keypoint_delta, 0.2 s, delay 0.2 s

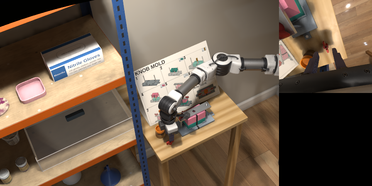R -3 1543 1093, 0 100 0, 32 0 -95, 38. Base. Camera 1611, -7 75 66, 100 9 0

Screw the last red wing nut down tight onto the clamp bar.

R500524500500499500500499500 B500500500
